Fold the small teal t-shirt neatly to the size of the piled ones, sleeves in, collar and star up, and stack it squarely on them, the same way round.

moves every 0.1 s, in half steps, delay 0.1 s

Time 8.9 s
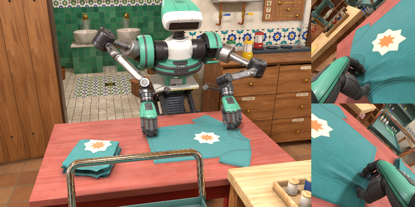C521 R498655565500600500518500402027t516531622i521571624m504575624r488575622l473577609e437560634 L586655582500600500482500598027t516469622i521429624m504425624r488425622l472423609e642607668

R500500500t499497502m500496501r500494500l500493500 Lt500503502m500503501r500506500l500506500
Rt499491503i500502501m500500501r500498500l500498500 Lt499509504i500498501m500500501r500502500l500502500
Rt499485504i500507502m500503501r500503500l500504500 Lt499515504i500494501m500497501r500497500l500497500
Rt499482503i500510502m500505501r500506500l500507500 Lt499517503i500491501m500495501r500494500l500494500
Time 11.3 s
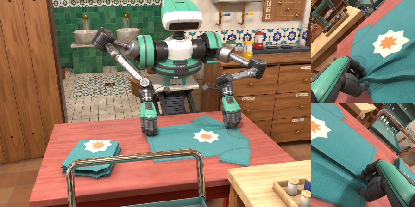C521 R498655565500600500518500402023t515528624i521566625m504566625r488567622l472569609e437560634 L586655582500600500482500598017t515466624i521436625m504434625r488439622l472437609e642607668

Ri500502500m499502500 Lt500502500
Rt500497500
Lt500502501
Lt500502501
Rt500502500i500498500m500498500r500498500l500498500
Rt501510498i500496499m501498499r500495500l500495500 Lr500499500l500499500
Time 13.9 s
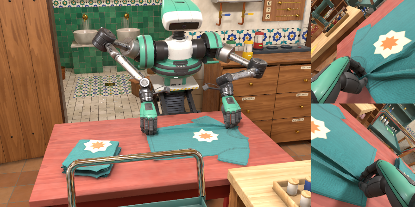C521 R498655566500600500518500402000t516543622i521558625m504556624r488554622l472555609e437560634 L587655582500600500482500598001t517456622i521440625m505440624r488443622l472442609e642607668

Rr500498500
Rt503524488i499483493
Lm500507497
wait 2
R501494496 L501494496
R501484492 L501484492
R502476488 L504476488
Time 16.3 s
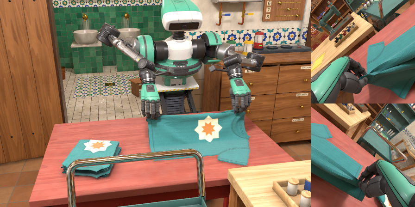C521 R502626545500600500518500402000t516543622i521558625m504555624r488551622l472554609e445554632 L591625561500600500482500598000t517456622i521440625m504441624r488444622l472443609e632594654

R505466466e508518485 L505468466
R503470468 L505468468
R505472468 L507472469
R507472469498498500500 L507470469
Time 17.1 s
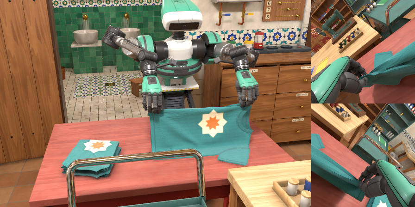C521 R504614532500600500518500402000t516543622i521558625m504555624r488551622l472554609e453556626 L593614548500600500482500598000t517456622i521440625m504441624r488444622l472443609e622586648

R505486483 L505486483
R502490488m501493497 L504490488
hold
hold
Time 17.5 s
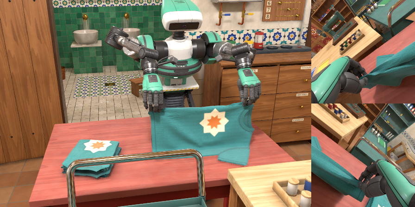C521 R505612529500600500518500402000t516543622i521558625m504555624r488551622l472554609e455557625 L593611545500600500482500598000t517456622i521440625m504441624r488444622l472443609e619584646

Rm500493497l500499500
hold
hold
hold
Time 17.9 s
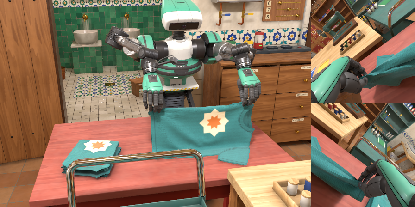C521 R505612529500600500518500402000t516543622i521558625m504555624r488551622l472553609e455557625 L593611545500600500482500598000t517456622i521440625m504441624r488444622l472443609e619584646

hold
hold
hold
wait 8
R497502504496500499500 L499502506496500499500
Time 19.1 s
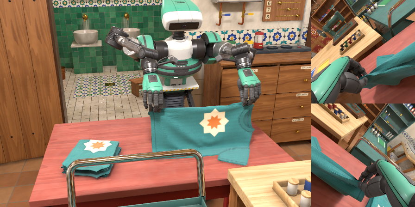C521 R505612529500600500518500402000t516543622i521558625m504555624r488551622l472553609e455557625 L594611545500600500482500598000t517456622i521440625m504441624r488444622l472443609e619584646

R496504510492502499500e474506508 L498504512492500499500
R496506514490502498500 L498508516490500498500i499517494
R498508516488500496500 L497508518488500498500r500501500
R497510518484500496500 L497512520488500498500l500501500
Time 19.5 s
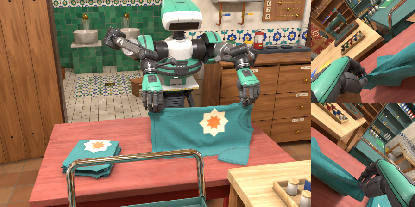C521 R504613530501600494518494402000t516543622i521558625m504555624r488551622l472553609e450557627 L593612547501600494482506598000t517456622i521440625m504441624r488444622l472443609e625587649

R495514521484500498500 L497514522486500498500t502478489m501507498
R494514523482500497500 L494516525486500498500r500501499
R494518525482500497500 L494518527484500498500
R495520530483500495500 L495520530484500496500t502477488i499517493m500508496r500501500
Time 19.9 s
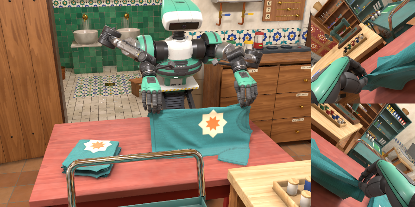C521 R504615533503599484517484403000t516543622i521558625m504555625r488551622l472553609e445556631 L592615550503599485482515597000t517456622i521440626m504441625r488445622l472444609e630591653

R495522530481500495500 L495522530483500495500r500501500
R493524531480500497500 L495524532482500497500
R493526531478500497500r500499500 L493526533482500497500m500508497
R493528533478500497500 L493526533484500498500
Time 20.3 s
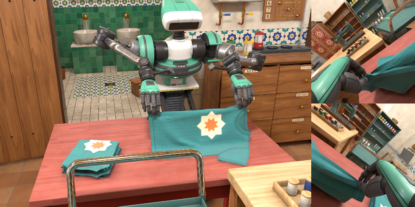C521 R503620540506595469517468407000t516543622i521558625m504555625r488551622l472553609e435560636 L591620557505596471482529594000t517456622i521440626m504441625r488446622l472444609e639597661

R493530533478500497500 L493528533484500496500
R493530533480500497500 L495528534484500496500
R493530533481500495500i499482493 L495530534484500498500l501501500e522516530
R492532535481500495500 L495530532484500498500
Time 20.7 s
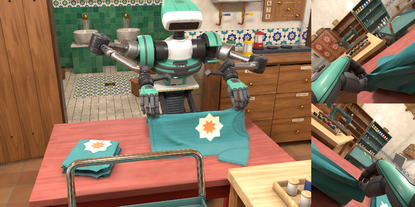C521 R501627546508589455516454413000t516543622i521558625m504555625r488551622l472553609e428569639 L590626564508591460483540590000t516455622i521440626m504442625r488446622l472444609e643601667

R493532533480500497500 L493530531484500498500
R493532531482500497500t503524488 L493528531486500498500
R493532531484500498500 L495528530488500498500
R493530529484500498500e491518507 L496526526490500496500
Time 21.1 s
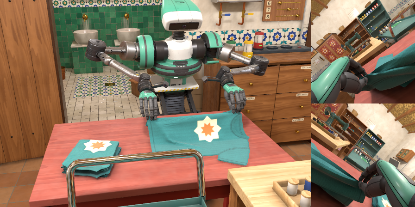C521 R500633553511582443514442420000t516543622i520558626m504555625r488551622l472553609e423577642 L589632570509587451484550585000t517455622i521440626m504441625r488446622l473445609e646606672

R494528527486500498500m500492496e498508502 L496524524490500496500
R494524523488500498500e502506498 L497522522490500498500
R495520519490500498500e500504498 L497522518492500499500
R498512512 L498510510
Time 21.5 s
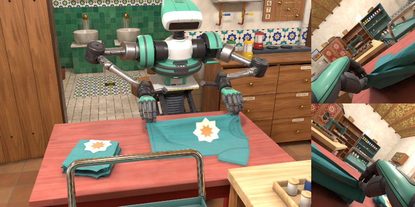C521 R499638558512576436513435425000t516544622i520558626m504555625r488551622l472553609e423578642 L588637574510583445485556581000t517455622i521440626m504441625r488446622l473445609e647609675

L499504504
hold
R500498500
hold
hold
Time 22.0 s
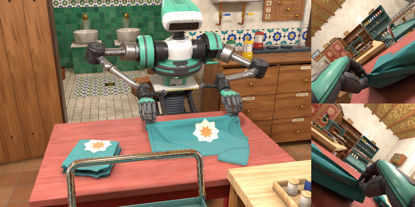C521 R499639559512575435513434426000t516544622i520558626m504555625r488551622l472553609e423578642 L588638575510582444485557581000t517455622i521440626m504441625r488446622l473445609e647610676

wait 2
R500498500498500500500
hold
R500502502 L500500502498500500500
R499508504498500500500 L499506504
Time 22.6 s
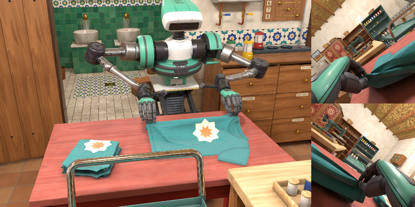C521 R499639559512574434513433427000t516544622i520558626m504555625r488551622l472553609e423578642 L588638575510582443485557581000t517455622i521440626m504441625r488446622l473445609e647610676

R499516508494500499500e507500491 L499512508498500500500
R496520510492500499500e510502489 L498516510496500499500
R496520510492500499500e512502488 L498520512496500499500
R496524514492500499500e512500486 L498522516496500499500
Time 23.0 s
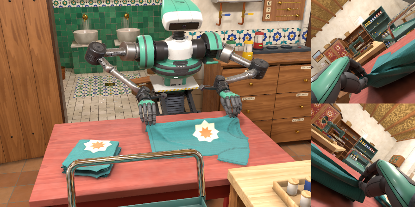C521 R499642560513571431513430430000t516544622i520558626m504555625r488551622l472553609e424578640 L588640577510581442485559579000t517455622i521440626m504441625r488446622l473445609e647611677

R498524516492500499500e512504486 L497522518496500499500
R497524518494500499500e512508488 L497524520496500499500
R497520520496500499500e510500489 L497518520
R496516524e509496491 L497518522
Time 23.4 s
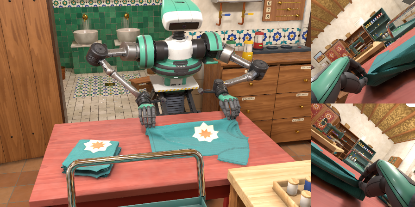C521 R498647563513568428512426433000t516544622i520558626m504555625r488551622l472553609e426579638 L587645580511579440486561578000t517455622i521440626m504441625r488446622l473445609e647613679

R496518526e507496493 L496522524
R494510525e505492497 L496514524
R494514527502500500500e502496498 L494518527
R494510527 L494512525
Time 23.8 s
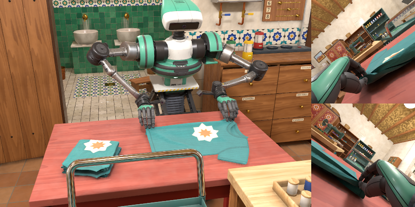C521 R497651569513568428512426433000t516544622i520558626m504555625r488551622l472553609e428578636 L586649586511579440486561578000t517455622i521440626m504441625r488446622l473445609e648615682

R494506523504500501500 L496508524
R494506523 L496510524
R497506522504500501500 L497508522
R497504518504500501500 L495506517
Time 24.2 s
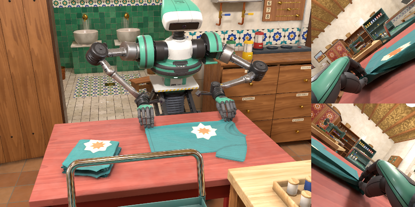C521 R496652574513569429513428432000t516544622i520558626m504555625r488551622l472553609e426579638 L585651591511579440486561578000t517455622i521440626m504441625r488446622l473445609e649616684

R498502514504500501500 L496504514
L499502508
R499500504
hold
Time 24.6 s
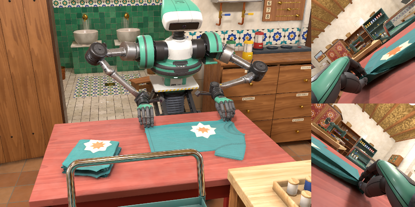C521 R496652576513571430513429431000t516544622i520558626m504555625r488551622l472553609e425579639 L585652592511579440486561578000t517455622i521440626m504441625r488446622l473445609e649616685

L500498500
hold
hold
hold
L500498500
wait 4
R498500500506500501500t502521490i500483493m501493497 L500500502502500500500t501484493i500514495m501506498
R498500500510500504500t501510496i500490496m501497498r500504500l500503500 L500500502506500501500t501486495i500513496m501505498
R500500502512500504500t499496501i500498499m500503500r500507500l500506500 L500500502508500501500t500492497i500510497m501504498r500499500l500498500
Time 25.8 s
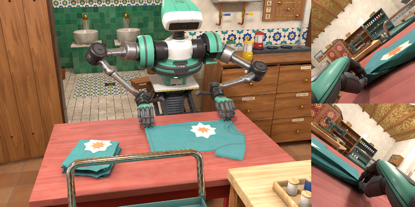C521 R496653576513572432513431429000t516544622i521558626m504555625r488551622l472553609e424578640 L585652592511580441486560578000t517455622i521440626m504441625r488446622l473445609e649616685

R500500502514500502500t499491502i500501499m500503500r500507500l500506500 L500500502508500501500t499503500i499504498m500501499r500496500l499495500
R500500500514500502500t499486502i500505499m500507500r500508500l500508500 L500502502508500501500t498512502i499498499m500497500r500492500l499491500
R500500502512500502500t499490502i500503500m500503500r500504500l501505500 L500500502508500501500t498510502i500499500m500499500r500495500l500495500
R502498502510500502500t500492501i500506501m500506501r500507500l500508500 L500498502506500501500t498514502i500493501m500494501r500493500l500493500
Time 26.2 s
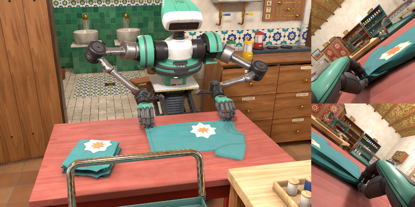C521 R496653576511578438514437423008t515536624i521559625m504559625r488559622l472560609e423577642 L585652593510583445485556581004t516460623i521441625m504441625r488442622l472440609e649615685

R502496502510500502500t500498500i500503500m500503500r500504500l500505500 L500496502506500501500t499506500i500497500m500498500r500497500l500497500
R500496502510500502500t500495500i500506500m500506500r500507500l500507500 Lt500507500i500494500m500493500r500493500l500493500
R500496502508500501500t500499500i500501500m500501500r500502500l500501500 L500496502504500501500t501500500i500499500m500499500r500498500l500499500e503490494
R500496502508500501500t500494500i500506500m500506500r500506500l500505500 L499496504506500501500t500505500i500494500m500494500r500494500l500494500
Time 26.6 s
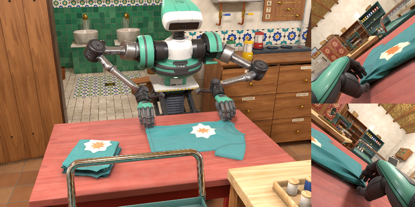C521 R496653577511582444515443419021t515529624i521565625m504565625r488565622l472568609e422575643 L585652593509585448485553584021t515471624i521436625m504436625r488435622l472433609e649615684

R500496502508500501500t500498500i500502500m500502500r500502500l500502500e499488504 L499496504506500501500t500502500i500498500m500498500r500498500l500498500
R497494508508500501500t500494500i500506500m500506500r500505500l500506500 L499496508506500501500t500506500i500494500m500494500r500494500l500494500
R496492516508500503500t500498500i500502500m500502500r500502500l500502500 L498494514506500501500t500502500i500498500m500498500r500499500l500498500
R497492520508500503500t500495500i500504500m500504500r500504500l500504500 L497494520506500501500t500505500i500495500m500495500r500496500l500495500
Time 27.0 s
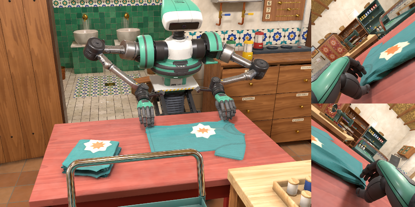C521 R495652578510586450515449416032t515523625i521570625m504570625r488571622l472573609e421573646 L584651595509587452484549586032t515476624i521430625m504430626r488429622l472427609e650613684

R497492518508500501500t500498500i500502500m500502500r500502500l500502500 L497492520506500501500t500502500i500499500m500498500r500499500l500498500
R497492518508500501500t500496500i500504500m500504500r500504500l500504500 L497492518506500501500t500504500i500496500m500496500r500496500l500496500
R498492516508500501500 L496490516508500501500
R498484512514500502500e498476514 L496482512512500502500
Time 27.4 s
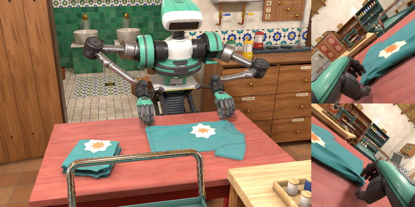C521 R495650582508589454516454413039t515520625i521574625m504574625r488575622l472577609e418573650 L584650599508589456484545588039t515480624i521426625m504426626r488426622l472423609e651612685

R499474508517500505500 L499474508516500502500
R499468504521500505500 L499470504517500505500
R499468504521500505500 L499468504519500505500
R501462494524500504500 L501462494522500503500
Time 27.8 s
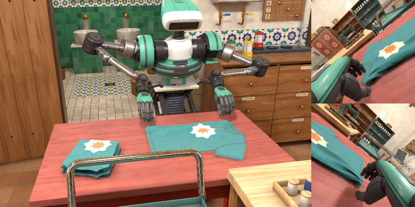C521 R495646584507593464517464408042t515519624i521575625m504575625r488576622l472578609e419566652 L583646600506593465483536592042t515481624i521425625m504425626r488425622l472422609e651609683

R502454486524500504500 L502454486524500504500
R503450480523500506500e554406506 L503452480523500506500
R505454483521500505500e561408510 L503454482521500505500
R506468489514500502500e543442507 L502470488514500502500
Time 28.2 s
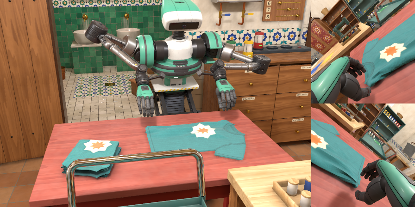C521 R495637582503598482518482403042t515519624i521575625m504575625r488576622l472578609e430545654 L584636598503598482482518597042t515481624i521425625m504425626r488425622l472422609e649603677

L501488496506500501500
hold
L500500502
hold
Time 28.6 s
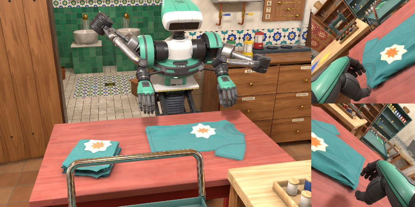C521 R495634581503599486518486403042t515519624i521575625m504575625r488576622l472578609e432543654 L584633597502599486482514597042t515481624i521425625m504425626r488425622l472422609e649602676

hold
hold
L502502500
hold
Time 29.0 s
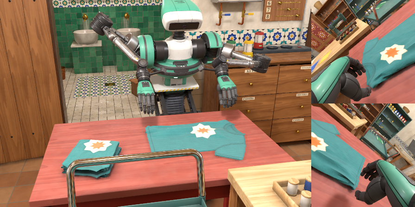C521 R495634581503599486518486403042t515519624i521575625m504575625r488576622l472578609e432543654 L584633598502599486482514597042t515481624i521425625m504425626r488425622l472422609e649602676

L500500500
hold
hold
B502500500
B509500500
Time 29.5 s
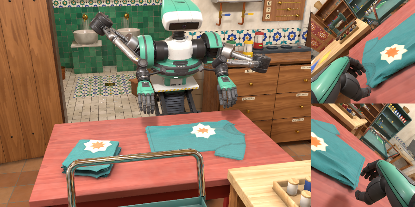C521 R495634581503599486518486403042t515519624i521575625m504575625r488576622l472578609e432543654 L584634597502599486482514597042t515481624i521425625m504425626r488425622l472422609e649603676

B518500500
B527500500
B531500500
B532500500
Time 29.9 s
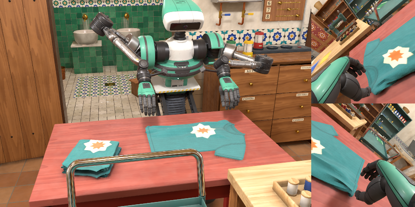C521 R497634572503599486518486403042t515519624i521575625m504575625r488576622l472578609e434543645 L586634588502599486482514597042t515481624i521425625m504425626r488425622l472422609e651603666

B528500500
R499496504500500500500 B521500500
B511500500
hold
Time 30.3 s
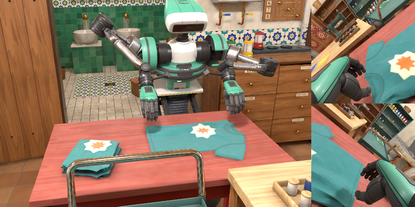C521 R500635562502599487518486403042t515519624i521575625m504575625r488576622l472578609e436543636 L589634578502599487482514597042t515481624i521425625m504425626r488425622l472422609e654603657

hold
hold
hold
hold
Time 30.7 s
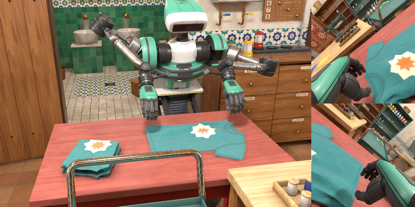C521 R499634563503599486518486403042t515519624i521575625m504575625r488576622l472578609e436543636 L588633579502599486482514597042t515481624i521425625m504425626r488425622l472422609e654603658

hold
hold
hold
hold
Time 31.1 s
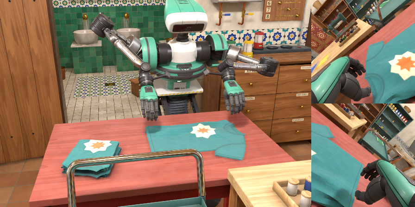C521 R500634563503599486518486403042t515519624i521575625m504575625r488576622l472578609e436543636 L588634579502599486482514597042t515481624i521425625m504425626r488425622l472422609e654603657

hold
R503500482504500501500i500499500m500499500r500499500l500499500 L503500482504500501500i500501500m500501500l500501500
R506502464508500501500t500501500i500498500r500498500e522496475 L506500464508500501500t500499500r500501500
R508504451510500502500e522506465 L508504451510500502500
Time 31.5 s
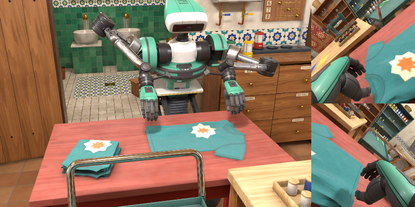C521 R500634561502599488518488402041t515518624i521575625m504575625r488576622l472577609e437542635 L589634577502599488482512598041t515481624i521425625m504425626r488425622l472423609e653603657

R508508447510500502500t500502500m500498500l501499500e520514461 L507510444510500502500r500502500l500501500
R509512445510500502500t501505499i500499500m500499500e521520457 L507514442510500502500t501495499i500503499m500502499
R509516445510500502500t500501500m500499500r500499500l500498500e519526454 L509516445510500504500t500499500i500502500m500502500l500502500
R508522449508500501500t500504500i500498500m500499500l500499500e515532458 L508522449508500503500t500496500i500502500
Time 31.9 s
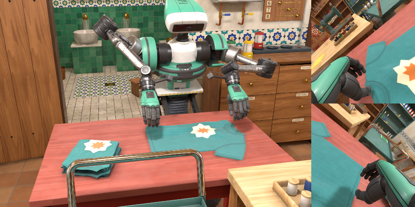C521 R502637548501600497518497402036t515522624i521573625m504573625r488574622l473576609e443546624 L590637564501600497482503598036t515478624i521428625m504427625r488427622l472424609e647603649

R507526455506500501500t500499500i500499500e510536461 L507526453506500501500t501493499i500503500m500502500
R506530464t500499500e505540466 L506530462t500501500i500500501m499500500
R504530472i500501500e500538474 L505530470500500500500i500499500m500499500
R501536480500500500500e504532476 L503538480m500499500
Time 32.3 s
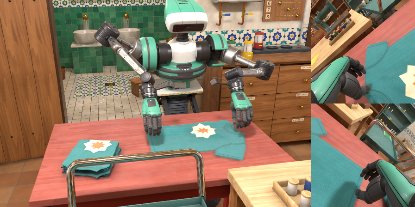C521 R503644541500600500518500402036t515521624i521572625m504572625r488573622l472575609e445553617 L591643556500600500482500598034t515477624i521428626m504428625r488427622l472425609e643604645

R502538484e510526477 L504540484500500500500
R504538488e505528481 L504540490
R501536494e496534485 L501538494
R498522498e493524493 L500520498
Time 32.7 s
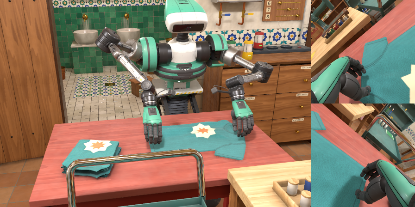C521 R503652538500600501518501402036t515521624i521573625m504572625r488573622l472575609e445559613 L592651554500600500482500598036t515479624i521428625m504427625r488427622l472425609e642607644

Re496510497 L500506500
hold
hold
R500502500 L500504500
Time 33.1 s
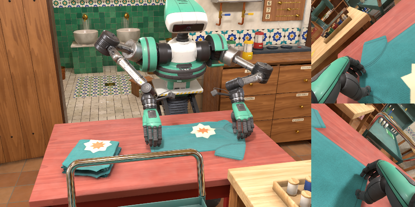C521 R503653538500600500518500402036t515521624i521573625m504572625r488573622l472575609e445561613 L592652554500600500482500598037t515479624i521428625m504427625r488427622l472425609e642608644

R500506500 L500506500
R500510502 L500510500
R500510502 L500510502
R500510502 L500510502
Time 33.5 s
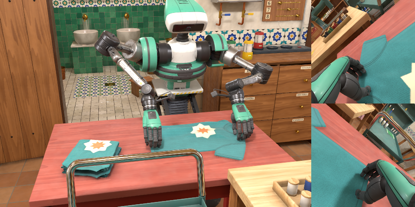C521 R503654538500600500518500402036t515521624i521573625m504572625r488573622l472575609e445561612 L592654554500600500482500598037t515479624i521428625m504427625r488427622l472425609e642608645

R500508500 L500508500
hold
hold
L500504500
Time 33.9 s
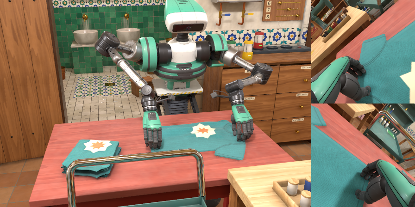C521 R503655538500600500518500402036t515521624i521573625m504572625r488573622l472575609e445562612 L592655553500600500482500598036t515479624i521428625m504427625r488427622l472425609e642609645

Rt500503500i500499500m500499500r500496500l500496500 Lt500497500i500501500m500501500r500504500l501504500
Rt501511498i500495499m500497499r500494500l500494500 Lt501489498i500505499m500503499r500506500l501505500
Rt502518496i500491499m500495499 Lt502481496i500509499m500505499
R500502500t502518496i500491499m500495499r500497500l500497500 Lt502482495i500509498m500505499r500503500l500503500
Rt501515496i500491498m500495499r500497500l500497500 Lt501484495i499509498m500506499r500503500l500503500
